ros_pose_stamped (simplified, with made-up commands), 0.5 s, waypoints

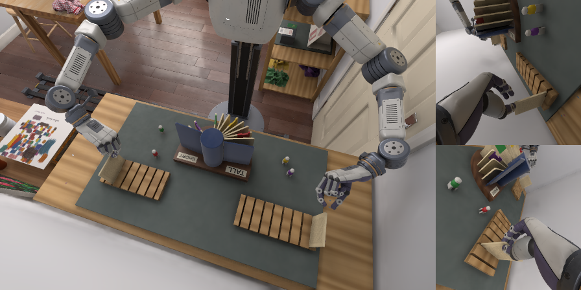R 711 -324 999, 38 4 -93, 1 100 5, 0, tips 15 40 124, 24 55 125, 6 55 125, -10 40 64, -21 39 58. L 692 412 1017, 86 -7 -51, 8 100 -1, 15, tips 15 -32 125, 24 -62 126, 6 -62 125, -10 -40 66, -21 -39 60. Base. Camera 910 128 1678, -43 -13 -89, -27 96 -1
right_pose: {position: {x: 0.7105, y: -0.3239, z: 0.9985}, orientation: {x: 0.010, y: 0.981, z: 0.023, w: 0.191}}
right_gripper: {position: 0.0001}
right_thumb: {thumb_x: 0.0148, thumb_y: 0.0402, thumb_z: 0.1242}
right_index: {index_x: 0.0239, index_y: 0.0553, index_z: 0.1250}
right_middle: {middle_x: 0.0059, middle_y: 0.0552, middle_z: 0.1253}
right_ring: {ring_x: -0.0101, ring_y: 0.0401, ring_z: 0.0639}
right_little: {little_x: -0.0214, little_y: 0.0394, little_z: 0.0578}
left_pose: {position: {x: 0.6924, y: 0.4118, z: 1.0168}, orientation: {x: 0.032, y: 0.867, z: -0.022, w: 0.496}}
left_gripper: {position: 0.0153}
left_thumb: {thumb_x: 0.0149, thumb_y: -0.0317, thumb_z: 0.1247}
left_index: {index_x: 0.0235, index_y: -0.0618, index_z: 0.1257}
left_middle: {middle_x: 0.0060, middle_y: -0.0622, middle_z: 0.1254}
left_ring: {ring_x: -0.0097, ring_y: -0.0402, ring_z: 0.0661}
left_little: {little_x: -0.0212, little_y: -0.0387, little_z: 0.0596}
base: {forward: 0.0000, left: 0.0000, turn_left: 0.000}

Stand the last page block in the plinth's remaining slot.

right_pose: {position: {x: 0.7090, y: -0.3227, z: 1.0244}, orientation: {x: 0.008, y: 0.981, z: 0.023, w: 0.191}}
right_gripper: {position: 0.0000}
right_thumb: {thumb_x: 0.0168, thumb_y: 0.0576, thumb_z: 0.1171}
right_index: {index_x: 0.0218, index_y: 0.0466, index_z: 0.1219}
right_middle: {middle_x: 0.0054, middle_y: 0.0467, middle_z: 0.1210}
right_ring: {ring_x: -0.0100, ring_y: 0.0400, ring_z: 0.0597}
right_little: {little_x: -0.0208, little_y: 0.0396, little_z: 0.0542}
left_pose: {position: {x: 0.6922, y: 0.4118, z: 1.0170}, orientation: {x: 0.032, y: 0.867, z: -0.022, w: 0.497}}
left_gripper: {position: 0.0156}
left_thumb: {thumb_x: 0.0150, thumb_y: -0.0319, thumb_z: 0.1247}
left_index: {index_x: 0.0235, index_y: -0.0619, index_z: 0.1257}
left_middle: {middle_x: 0.0060, middle_y: -0.0628, middle_z: 0.1254}
left_ring: {ring_x: -0.0097, ring_y: -0.0399, ring_z: 0.0655}
left_little: {little_x: -0.0210, little_y: -0.0387, little_z: 0.0597}
